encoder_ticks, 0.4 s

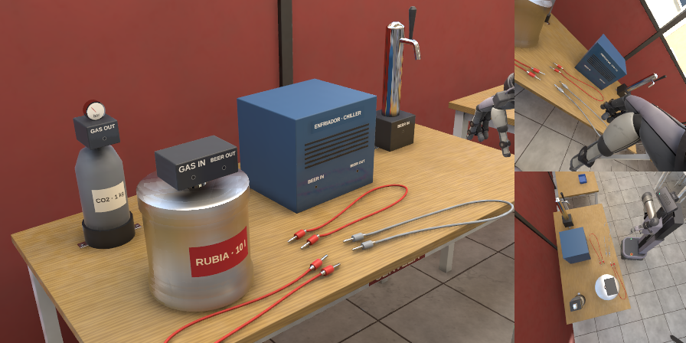R joints 150 -5 99 86 112 98 -85, 272 196 331, 0 0 -100, 100 0 0, 78, tips 13 -10 103, 16 89 104, 3 71 103, -11 76 103. Torso joints 592. Base. Camera -565 937 749, 87 -29 -41, -33 -94 -4
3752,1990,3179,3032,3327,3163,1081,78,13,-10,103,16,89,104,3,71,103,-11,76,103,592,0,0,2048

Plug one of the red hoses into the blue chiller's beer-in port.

3751,1990,3178,3033,3327,3163,1082,61,13,-10,103,13,89,104,5,36,66,-9,34,57,592,0,0,2048
